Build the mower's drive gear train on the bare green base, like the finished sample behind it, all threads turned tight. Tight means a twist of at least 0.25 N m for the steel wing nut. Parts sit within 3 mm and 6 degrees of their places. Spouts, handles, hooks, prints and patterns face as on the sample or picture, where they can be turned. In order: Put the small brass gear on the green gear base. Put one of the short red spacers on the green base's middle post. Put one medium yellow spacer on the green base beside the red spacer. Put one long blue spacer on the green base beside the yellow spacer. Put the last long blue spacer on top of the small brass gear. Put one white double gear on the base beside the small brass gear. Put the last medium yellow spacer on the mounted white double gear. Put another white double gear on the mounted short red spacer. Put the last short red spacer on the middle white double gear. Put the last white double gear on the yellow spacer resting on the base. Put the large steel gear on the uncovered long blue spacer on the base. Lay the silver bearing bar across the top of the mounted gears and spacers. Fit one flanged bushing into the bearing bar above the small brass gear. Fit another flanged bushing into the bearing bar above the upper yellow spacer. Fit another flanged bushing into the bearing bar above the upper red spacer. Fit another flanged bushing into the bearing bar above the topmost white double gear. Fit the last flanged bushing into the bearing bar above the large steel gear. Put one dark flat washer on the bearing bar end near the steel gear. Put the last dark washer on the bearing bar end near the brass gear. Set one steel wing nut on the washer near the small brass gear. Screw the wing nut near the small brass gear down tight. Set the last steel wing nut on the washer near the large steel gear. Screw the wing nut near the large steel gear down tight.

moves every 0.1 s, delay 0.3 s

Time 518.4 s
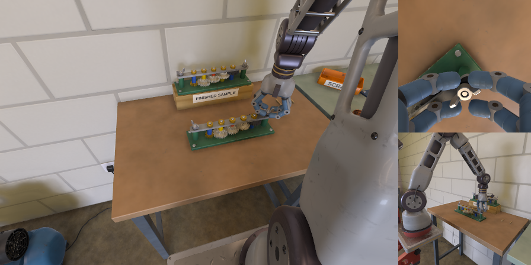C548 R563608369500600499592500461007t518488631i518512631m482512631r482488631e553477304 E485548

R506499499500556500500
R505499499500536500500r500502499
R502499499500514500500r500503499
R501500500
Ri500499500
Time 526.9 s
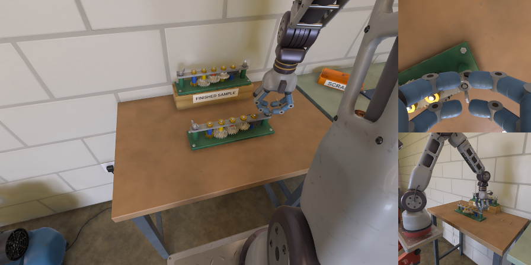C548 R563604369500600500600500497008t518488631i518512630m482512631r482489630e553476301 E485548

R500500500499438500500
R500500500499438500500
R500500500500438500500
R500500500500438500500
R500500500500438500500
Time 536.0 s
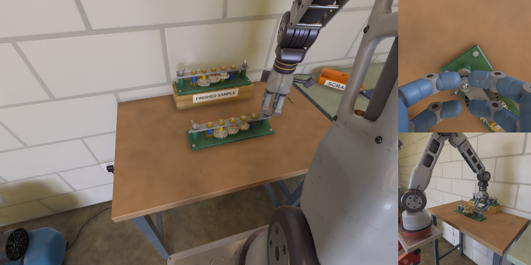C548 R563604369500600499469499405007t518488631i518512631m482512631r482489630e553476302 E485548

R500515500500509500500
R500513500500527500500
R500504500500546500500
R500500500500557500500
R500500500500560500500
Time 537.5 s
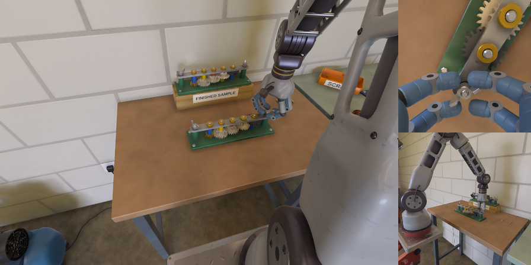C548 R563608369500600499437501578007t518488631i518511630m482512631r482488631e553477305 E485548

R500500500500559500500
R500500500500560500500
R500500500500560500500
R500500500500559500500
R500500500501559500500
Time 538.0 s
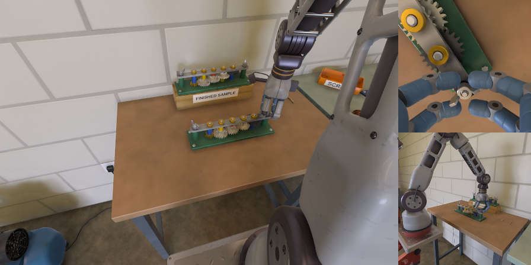C548 R563608369500600499538501593007t518488631i518512630m482512631r482488631e553477305 E485548

R500500500501560500500
R500500500500560500500
R500500500500559500500
R500500500500559500500i500500501
R501500500500560500500
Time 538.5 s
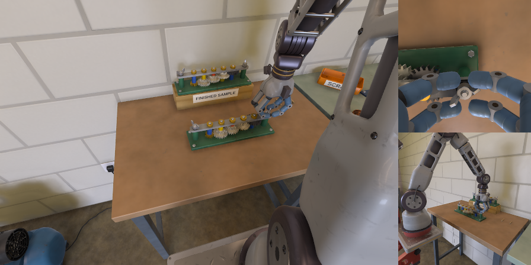C548 R563608369500600500599500512007t518488631i518512630m482512631r482488631e553477304 E485548

R502500501500560500500
R504499502500560500500
R506499501500560500500
R500500500500488500500
Ri500502501
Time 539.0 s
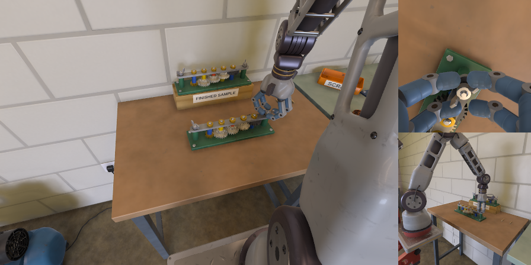C548 R563608369500600499560500420006t518488631i518511630m482512631r482488631e553477305 E485548

hold
Ri500501500r500501500
hold
R499500500500502500500
R498500500500510500500
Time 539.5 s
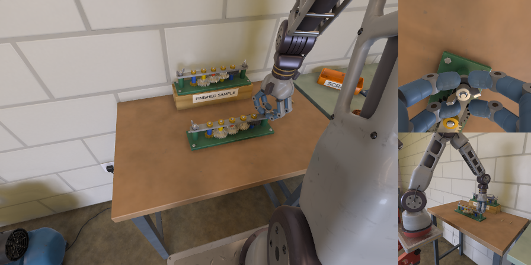C548 R563608369500600499560499420007t518488631i518512631m482512631r482487631e553477305 E485548

R498501500500519500500i500499500
R499501500500523500500
R499500501500523500500
R500499500500523500500
R500500500500522500500
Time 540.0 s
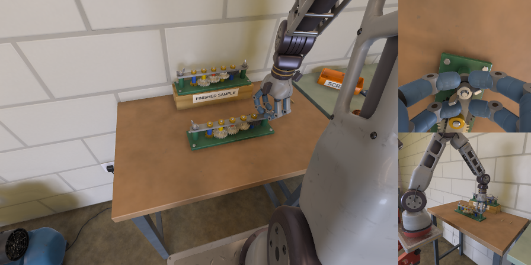C548 R563609369500600499544499410007t518488631i518512631m482512631r482488631e553477305 E485548

R499500500500514500500i500501499r500499500
hold
Ri500502500
Ri500502500r500498500
R499498500500498500500t500498500i500504500m500502500r500496500
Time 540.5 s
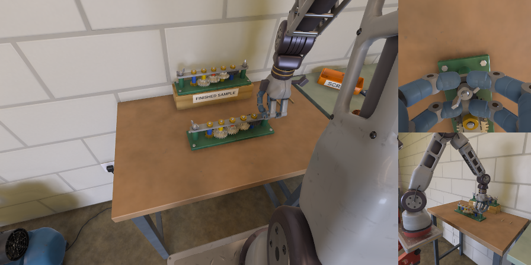C548 R563609369500600499514499401006t518488631i518510630m482512631r482490630e553477305 E485548

R499495499500485500500t500495500i500509500m500505500r500491500
R499489499500474500500t500492500i500513500m500508500r500487500
R499479500500480500500t500489501i500517499m500510500r500483500
R500469499t500489500i500518499m500511500r500485500
R501459497t500489500i500511500m500512500
R502453493t500491501i500505501m500510500
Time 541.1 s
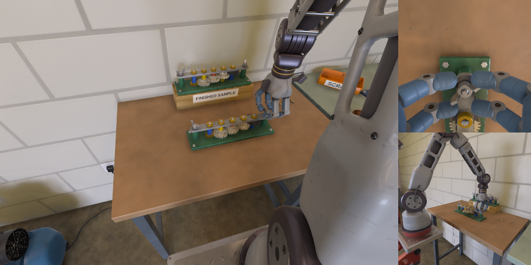C548 R563607369500600499534499406018t518484631i518518631m482516631r482482630e553477304 E485548

R504452485i500500501m500506500
R506455480t500498500
R506462480
R504472485t500501499
R502485492
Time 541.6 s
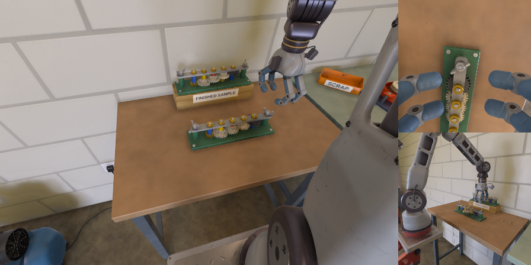C548 R563589367500600499540500408049t518469632i518533630m482530631r482468630e551471289 E485548

hold
R500500500
hold
hold
hold
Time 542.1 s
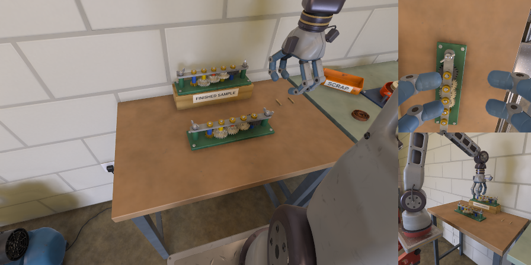C548 R565574360500600499540500408048t518468631i518532631m482532631r482467630e550468277 E485548

hold
hold
hold
hold
hold
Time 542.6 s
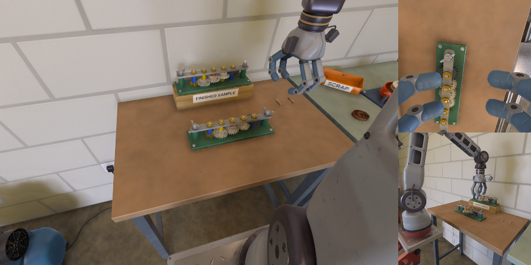C548 R565574360500600499540499408048t518468631i518532631m482532631r482467630e550468277 E485548

hold
hold
hold
hold
hold
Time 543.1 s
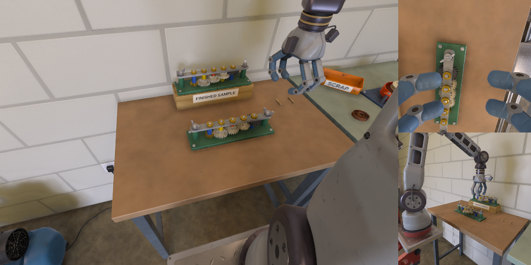C548 R565574360500600499540499408048t518468631i518532631m482532631r482467630e550468277 E485548

done
